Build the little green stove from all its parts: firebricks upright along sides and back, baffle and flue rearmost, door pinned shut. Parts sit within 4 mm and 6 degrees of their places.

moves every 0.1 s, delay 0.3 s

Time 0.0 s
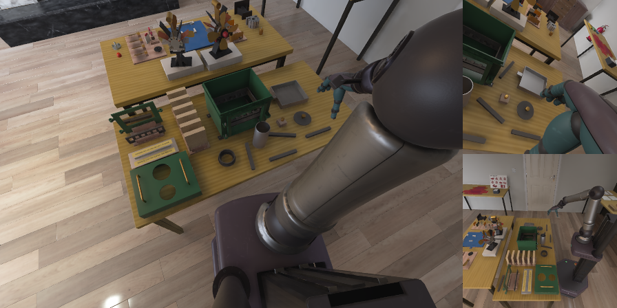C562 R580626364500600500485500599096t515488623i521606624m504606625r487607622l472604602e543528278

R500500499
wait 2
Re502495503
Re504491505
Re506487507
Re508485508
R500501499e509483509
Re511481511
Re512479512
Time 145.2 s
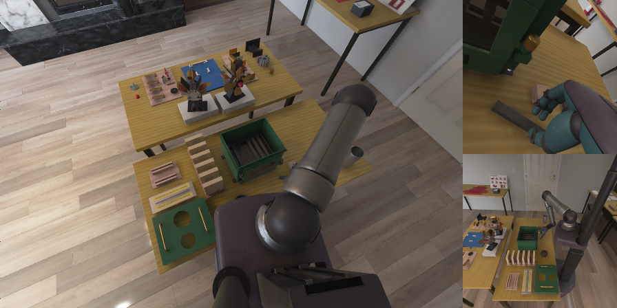C562 R582736341500600499505501600019t514530624i524564625m506563626r490540566l478539559e582601340

hold
R499500499
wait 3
R499506499
R499512499501500500500
R499517499
R500517499
R500513499
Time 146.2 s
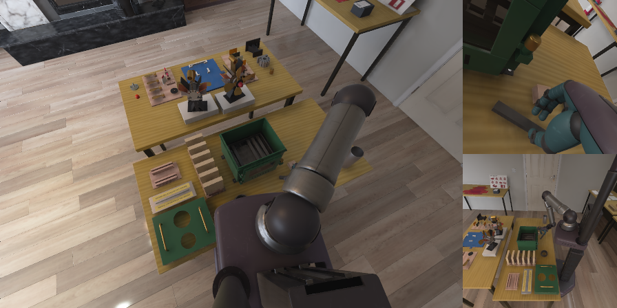C562 R582737341500600499505501600019t514530624i524564625m506563626r490540566l478539559e582602340

hold
hold
hold
hold
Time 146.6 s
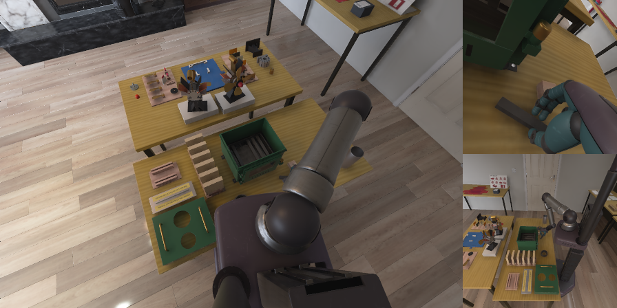C562 R581742341500600500505500600019t514530624i524564625m506563626r490540566l478539559e582607340

Rt501505500i500497500m500494499
hold
Rt500505500i500496500m500494500
Rt500499500i500496501m499500500
Ri500496500m500501499
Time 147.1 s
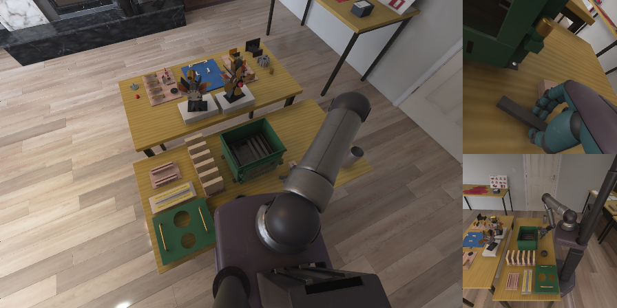C562 R581743341500600500505500600017t515531624i524564625m506562626r490540566l478539559e582608340

Rt500502499i500499500m500498499
Rt501511497i499498498m500494498r500500499
Rt502519494i499495497m499491497r500500497l501500498
R500498499t502523492i498491497m499490496
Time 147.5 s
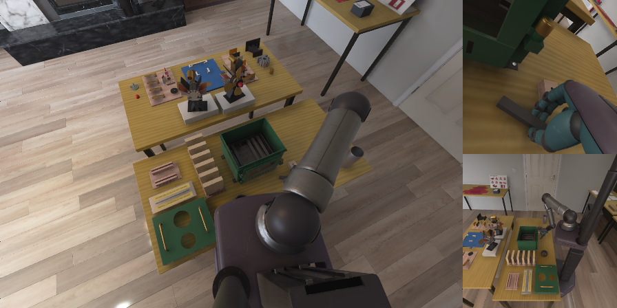C562 R581743341500600500505500600014t515531625i524559626m506560625r490540566l478539559e582608340

R500489500t502521493r500500497l501500497
R500478500m500489495r500500497e494479501
R500460500l500500498
R499444499i499490496r500500497l500500498
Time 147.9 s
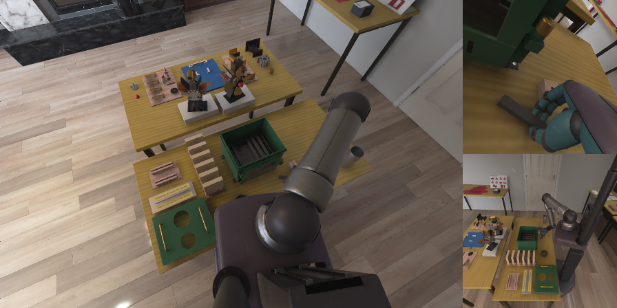C562 R581743341500600500505500600010t515534624i523560625m506559625r490540564l479539558e582608340

R499431499
R499425499r500501497l500501498
R499422499499497500500
R496422500499493500500t501520493r500501498l500501498
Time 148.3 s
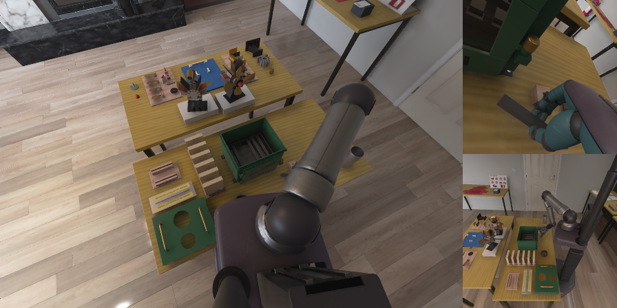C562 R582733341500600500505500600010t515534624i523560625m507559625r490540561l479539555e580598340

R487426504497482500500
R477432508496471500500r499501498l500501498
R467442513494462499500
R459452516493457498500
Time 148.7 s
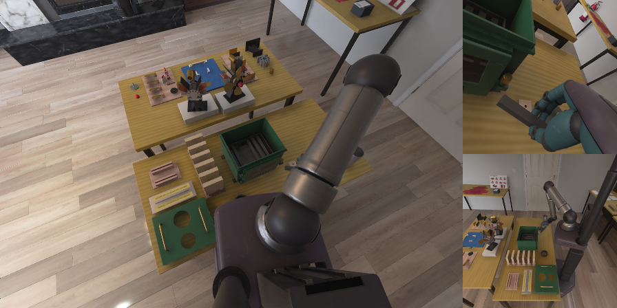C562 R581707342500600500501500600010t515534624i524559625m507559625r490541558l479541552e573567329

R454462518493456497500
R450470520494455496500
R448476521494455496500
R446481521495455496500
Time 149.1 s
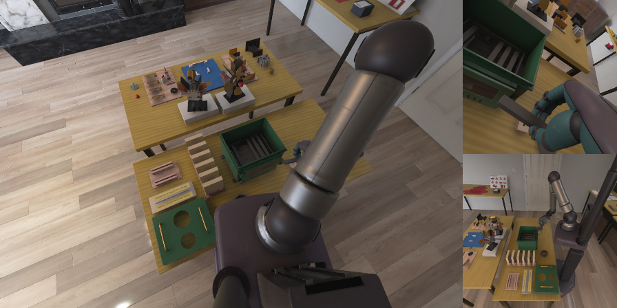C562 R573691345502600495469505595010t515534624i524559625m507559625r490542556l478542551e564552321

R445485521495455495500
R444489521496456495500
R444493520497456494500
R445498520497456494500
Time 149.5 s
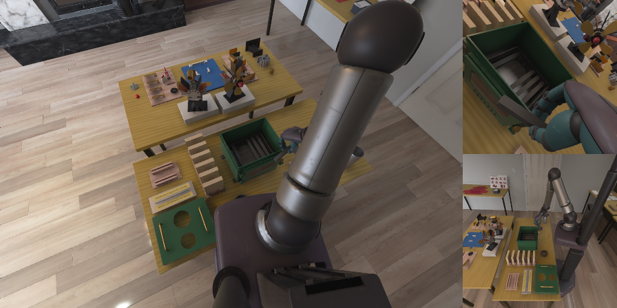C562 R555682352511599491425514565010t515534624i524559625m507559625r490542556l478542551e548545318

R446503519498455494500i499492497m498488494r500501500
R448508518499455493500
R452515516500456493500
R458523514501457494500
